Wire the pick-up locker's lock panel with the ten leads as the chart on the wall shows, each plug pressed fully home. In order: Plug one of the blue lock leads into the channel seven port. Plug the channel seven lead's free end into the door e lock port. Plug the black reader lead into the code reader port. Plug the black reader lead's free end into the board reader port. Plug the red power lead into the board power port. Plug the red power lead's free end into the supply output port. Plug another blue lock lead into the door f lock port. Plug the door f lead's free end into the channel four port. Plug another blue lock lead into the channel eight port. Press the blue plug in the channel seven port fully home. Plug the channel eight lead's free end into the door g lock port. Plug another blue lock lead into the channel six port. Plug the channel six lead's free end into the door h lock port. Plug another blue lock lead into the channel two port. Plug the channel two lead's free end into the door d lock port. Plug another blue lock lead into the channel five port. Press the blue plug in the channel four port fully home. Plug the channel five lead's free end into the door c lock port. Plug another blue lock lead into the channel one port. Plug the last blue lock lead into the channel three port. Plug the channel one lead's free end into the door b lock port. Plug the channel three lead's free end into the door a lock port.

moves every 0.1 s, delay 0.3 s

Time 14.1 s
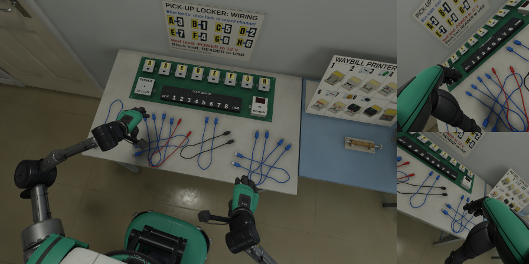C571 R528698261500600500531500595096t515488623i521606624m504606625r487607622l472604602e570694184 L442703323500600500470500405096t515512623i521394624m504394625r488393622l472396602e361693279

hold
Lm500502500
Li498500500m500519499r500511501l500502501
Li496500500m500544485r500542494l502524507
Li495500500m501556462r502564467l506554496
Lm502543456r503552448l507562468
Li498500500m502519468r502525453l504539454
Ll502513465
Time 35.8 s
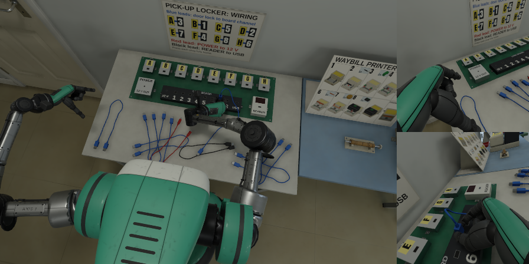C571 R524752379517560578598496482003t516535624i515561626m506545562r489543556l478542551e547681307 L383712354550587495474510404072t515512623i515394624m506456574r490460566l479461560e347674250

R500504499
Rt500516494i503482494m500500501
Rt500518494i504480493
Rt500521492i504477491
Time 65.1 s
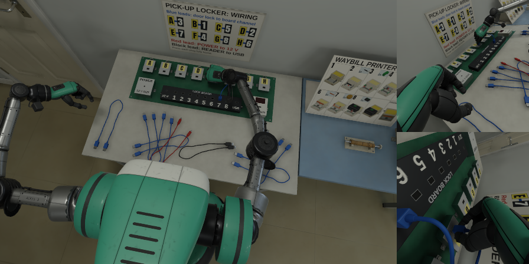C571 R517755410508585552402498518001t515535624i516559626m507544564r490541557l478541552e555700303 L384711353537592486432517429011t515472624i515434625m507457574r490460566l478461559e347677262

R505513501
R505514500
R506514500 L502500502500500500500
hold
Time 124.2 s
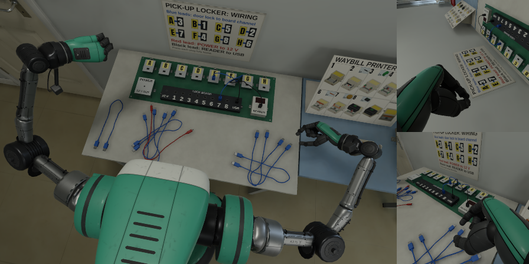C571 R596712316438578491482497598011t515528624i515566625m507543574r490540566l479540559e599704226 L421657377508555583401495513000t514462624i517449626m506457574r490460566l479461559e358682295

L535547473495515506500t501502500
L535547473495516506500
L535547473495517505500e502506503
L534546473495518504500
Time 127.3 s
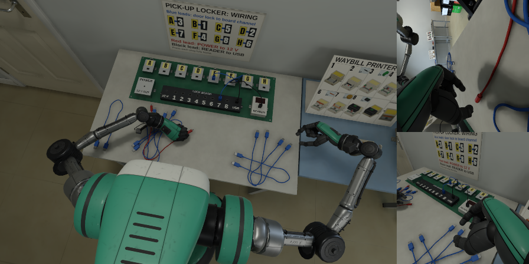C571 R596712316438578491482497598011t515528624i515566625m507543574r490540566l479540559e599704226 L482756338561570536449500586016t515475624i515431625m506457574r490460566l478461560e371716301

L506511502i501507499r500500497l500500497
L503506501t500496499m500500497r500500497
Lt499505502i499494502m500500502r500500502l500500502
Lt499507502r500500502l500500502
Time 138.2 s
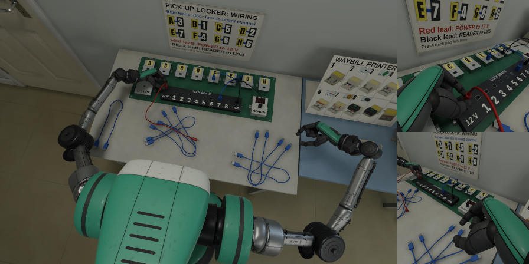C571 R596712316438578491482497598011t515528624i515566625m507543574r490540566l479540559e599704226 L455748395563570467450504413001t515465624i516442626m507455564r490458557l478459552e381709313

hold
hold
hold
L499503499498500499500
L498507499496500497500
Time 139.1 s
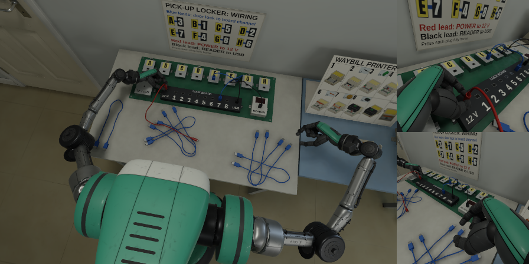C571 R596712316438578491482497598011t515528624i515566625m507543574r490540566l479540559e599704226 L455750395565567464450501413001t515465624i516441626m506456567r490458559l478459553e383711314

hold
hold
L500501500
L500502501
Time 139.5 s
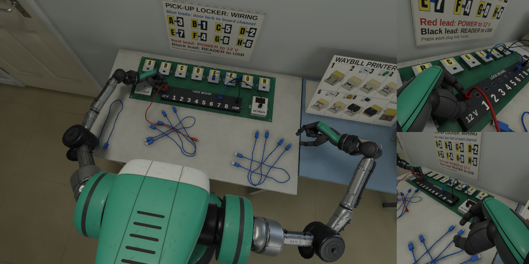C571 R596712316438578491482497598011t515528624i515566625m507543574r490540566l479540559e599704226 L455751395566564462450500413001t515465624i516441626m506456567r490458559l478459553e384711314

L500503500
L500504500
L499504500
L499503500
Lt500493498m500500501l500501501
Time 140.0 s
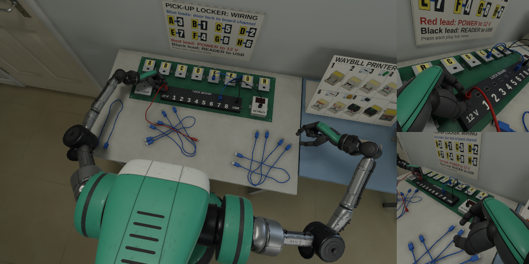C571 R596712316438578491482497598011t515528624i515566625m507543574r490540566l479540559e599704226 L455752395566564462450500413001t515465624i516441626m506456567r490458559l478459553e384712314

Lt500492498i501507498m500499500
Lt500490497i501509497m500499499r500500499l500500499
Li501510497m500499498r500500498
Lt501486496i502513496m500500498
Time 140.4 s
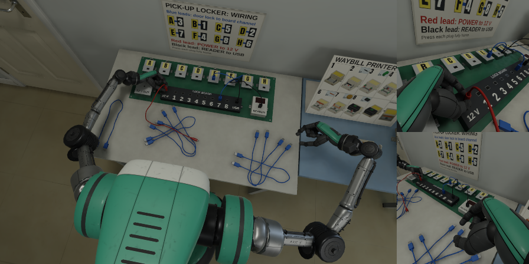C571 R596712316438578491482497598011t515528624i515566625m507543574r490540566l479540559e599704226 L455752395566564462450500413001t516465624i516442626m506456567r490458559l478460554e385712314

Lt502478492i504521492
Lt503474489i505526489m500500499r500499499l501499499
Li504526488m500500498
L501501500t502474488i502526488r500499498l500499499
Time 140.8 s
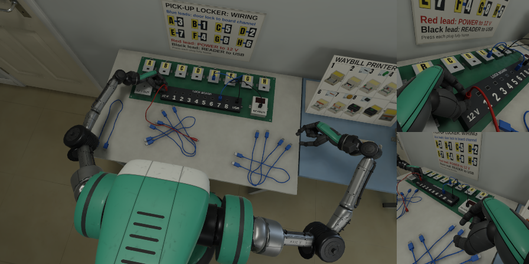C571 R596712316438578491482497598011t515528624i515566625m507543574r490540566l479540559e599704226 L455752395566564462450500413000t516463624i517442626m506456565r490458558l478459553e385712314

L501501499501500501500
L500502498503500501500
L499504498
L500507499
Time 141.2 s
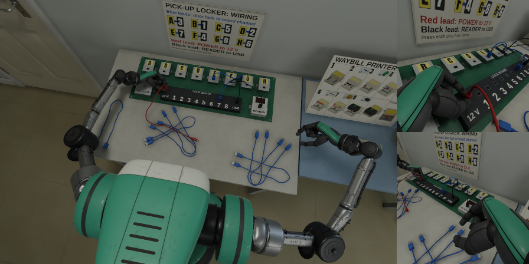C571 R596712316438578491482497598011t515528624i515566625m507543574r490540566l479540559e599704226 L455752395566565462450500413000t516463624i516442626m506455563r490457556l478458551e384712314

L500509499
L500511498
L499512498
L499513498
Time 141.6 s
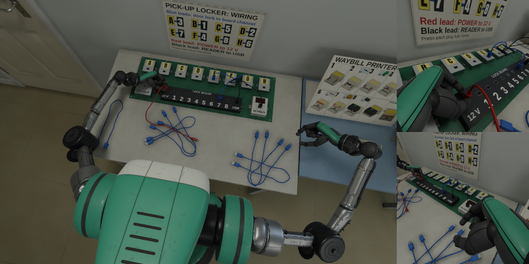C571 R596712316438578491482497598011t515528624i515566625m507543574r490540566l479540559e599704226 L455753395566566464451502413000t516462624i516442626m506455563r490457556l478458551e384713313

L499513498
L500513498t498476490i505527488
L501511498
hold
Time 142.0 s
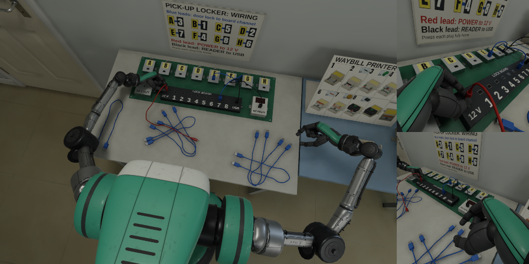C571 R596712316438578491482497598011t515528624i515566625m507543574r490540566l479540559e599704226 L454755395567566464451503413000t519462623i516442626m506455563r490457556l478458551e384714313

hold
hold
L501506498
L501502499
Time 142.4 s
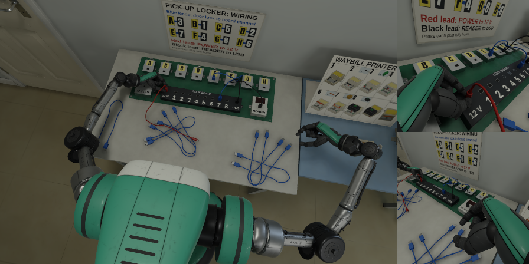C571 R596712316438578491482497598011t515528624i515566625m507543574r490540566l479540559e599704226 L454755395567566465451503413000t519462624i516442626m506455563r490457556l478458551e384714313

L502500499
L502499499
L501499499
L501499499
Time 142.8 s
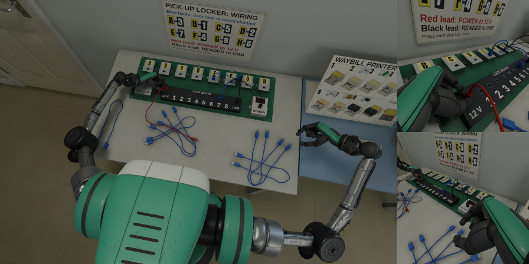C571 R596712316438578491482497598011t515528624i515566625m507543574r490540566l479540559e599704226 L454755395566566464451502413000t517462624i516442626m506455563r490457556l478458551e384713313

hold
hold
Lt499487495i502514495
L501500500t501500500i500501500
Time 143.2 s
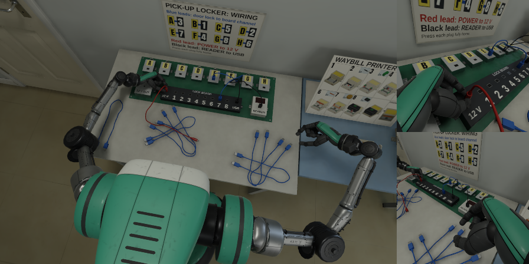C571 R596712316438578491482497598011t515528624i515566625m507543574r490540566l479540559e599704226 L454754395566566464451502413000t516462624i516442626m506455563r490457556l478458551e384713313

L501501500t500501500i500499500
L500499500t500501500i500498500
L495492503t500501500i500498500
L490482505501501500500t500502500i500498500
L489471504504505501500t499506500i499495499m500500503r500501504l501502502e497484505
L493465499507511502500t499505500i499496499m500501504l500501503
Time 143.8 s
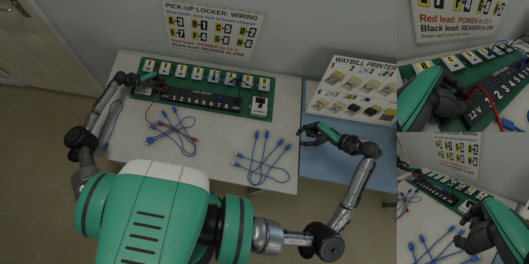C571 R596712316438578491482497598011t515528624i515566625m507543574r490540566l479540559e599704226 L454754395566566464450502413002t516465624i516440626m506455563r490457556l478458551e384713314

L501462492512518503500m500501508r500502507l501502505
L508465485515523504500t499501500i500499500
L513471479518527504500r500500503
L515479475519528503500i500501500m500500502r500500502l500500502
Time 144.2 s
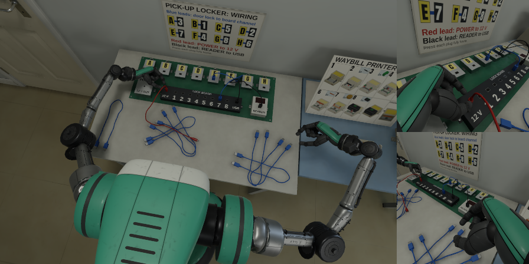C571 R596712316438578491482497598011t515528624i515566625m507543574r490540566l479540559e599704226 L451742396561570462442507419009t516470624i515436626m506456566r490458559l478459554e384707316

L516486473519529502500m500500502r500500502
L515489473519529501500m500500502l500500502
L515493473518530499500m500500502r500500502e506497504
L515495473518530498500r500501501
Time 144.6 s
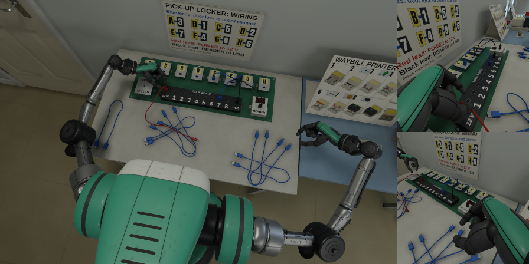C571 R596712316438578491482497598011t515528624i515566625m507543574r490540566l479540559e599704226 L456732387542583463416520450009t515470624i515435626m506457572r490459564l478461557e385704318

L515496473518530497500l501500501
L514497473518530496500
L513499473518530495500
L513499474517530494500
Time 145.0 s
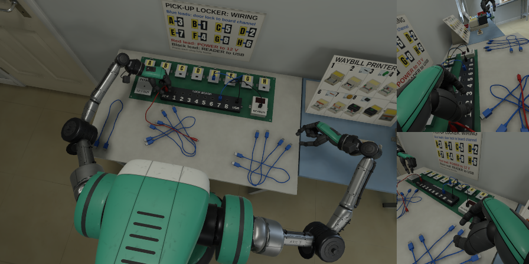C571 R596712316438578491482497598011t515528624i515566625m507543574r490540566l479540559e599704226 L461730376528592472404529496009t515470624i515436626m506457574r490460566l478461559e388703319

L512499474516531493500e508500503
L512500474516531492500
L512500474515531491500
L512502474514531491500
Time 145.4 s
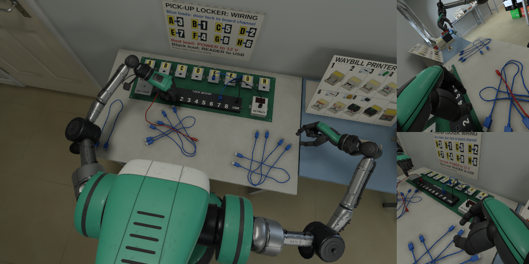C571 R596712316438578491482497598011t515528624i515566625m507543574r490540566l479540559e599704226 L467729366526595485415530543009t515470624i515436626m506457574r490460566l479461559e390705320

L512503475513531490500
L513504474513531489500
L513504474511531488500e509505502
L512507473510531488500e510505502
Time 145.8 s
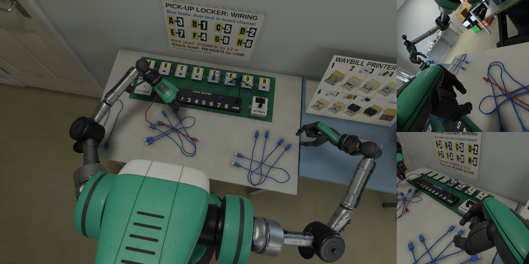C571 R596712316438578491482497598011t515528624i515566625m507543574r490540566l479540559e599704226 L472730356533594493447525581009t515470624i515436626m506457574r490460566l479461559e394707321

L512511474509530487500e511508501
L513515475508530487500e513510500
L511523478506528488500e514512499
L510528483505526488500e512508500
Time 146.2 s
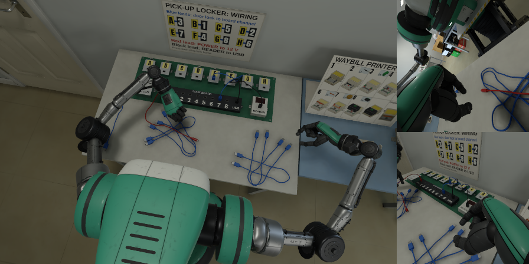C571 R596712316438578491482497598011t515528624i515566625m507543574r490540566l479540559e599704226 L478732345545589491491515599009t515470624i515436626m506457574r490460566l479461559e398709321

L509530487504522490500e510504501
L508529490503516493500e510504501
L508526493502509496500
L507522495
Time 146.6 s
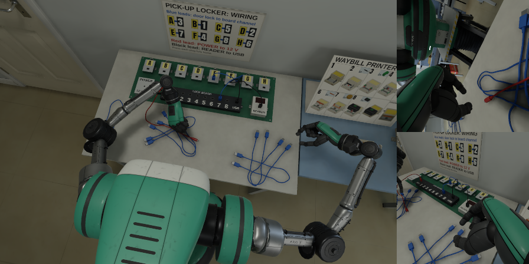C571 R596712316438578491482497598011t515528624i515566625m507543574r490540566l479540559e599704226 L483742336555581479531504595009t515470624i515436626m506457574r490460566l479461559e403713322

L504513497
L502504499
hold
hold
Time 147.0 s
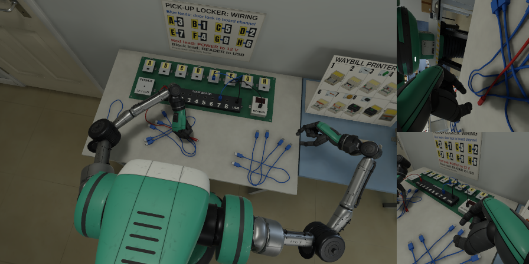C571 R596712316438578491482497598011t515528624i515566625m507543574r490540566l479540559e599704226 L486752333556579474542500591009t515470624i515436626m506457574r490460566l479461559e406715321

L505504498500499500500t500502500i500499500
L511509496
L516513494500498500500
L518514494
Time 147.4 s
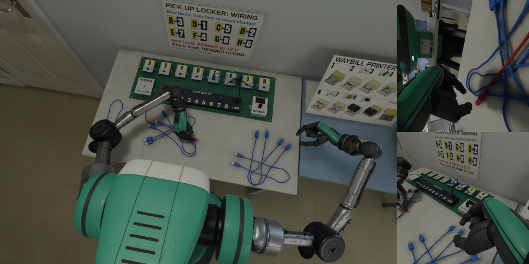C571 R596712316438578491482497598011t515528624i515566625m507543574r490540566l479540559e599704226 L487753333556579474541500591009t515471624i515436626m506457574r490460566l479461559e406716321

L516514494500499501500
L512513495500499501500
L507511497
L503509498
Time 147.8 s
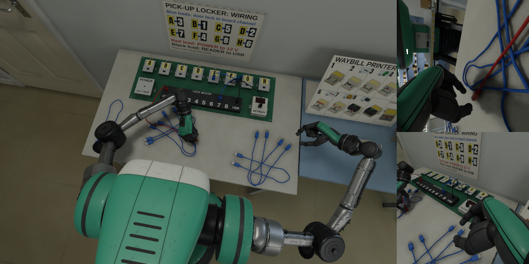C571 R596712316438578491482497598011t515528624i515566625m507543574r490540566l479540559e599704226 L494759331556579475540500592011t515472624i515435626m506457574r490460566l479461559e412718320

L497505501
L492502503
L489500505
L490501504
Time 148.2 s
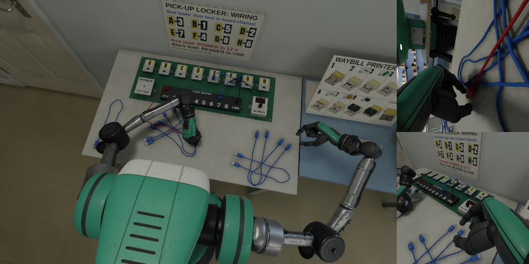C571 R596712316438578491482497598011t515528624i515566625m507543574r490540566l479540559e599704226 L496762330556579476539501592011t515472624i515435626m506457574r490460566l479461559e413720320

L493501503
hold
hold
hold
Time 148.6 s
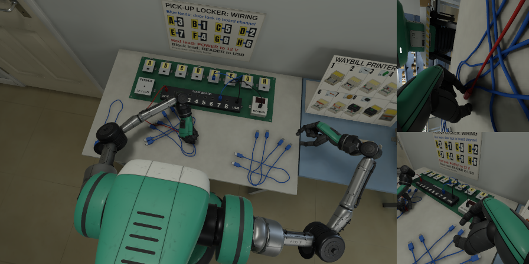C571 R596712316438578491482497598011t515528624i515566625m507543574r490540566l479540559e599704226 L492762332556579476539500592012t514472624i515435626m506457574r490460566l479461559e411720320

L500498500500502499500t501499500i500499500
L499496500500503499500
L497497501500504499500
L494500502500504499500e499495503
L495503501
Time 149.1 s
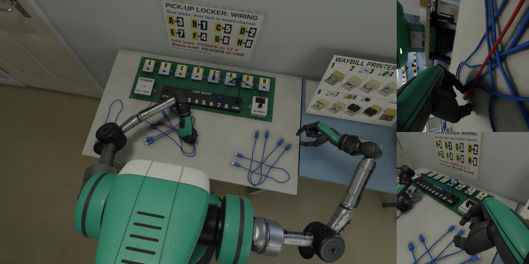C571 R596712316438578491482497598011t515528624i515566625m507543574r490540566l479540559e599704226 L492762332556579475541500591011t515472624i515435626m506457574r490460566l479461559e411720320

L498504501t500501500i500501500
L500504500
hold
hold
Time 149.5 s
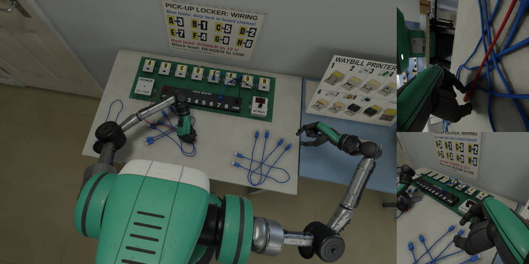C571 R596712316438578491482497598011t515528624i515566625m507543574r490540566l479540559e599704226 L490762332556578472544500590011t515471624i515434625m506457574r490460566l479461559e410719320

L500504500t500497500i501504500
Lt500495500i501506500
Lt500495500
L500504500501500501500t500495500i501507500
Lt500495500i501508499
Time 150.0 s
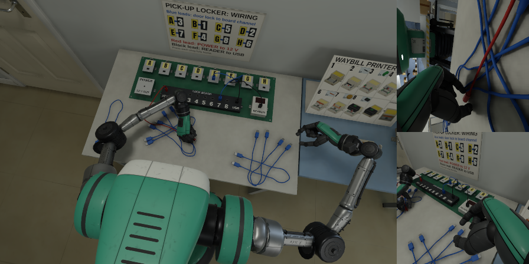C571 R596712316438578491482497598011t515528624i515566625m507543574r490540566l479540559e599704226 L490762332556578472544500590010t515471624i515435626m506457574r490460566l479461559e410719320

Lt500496500i501509499
L501504501501500500500t500495500i501505499
Lt500495500
Lt500499500i501506499
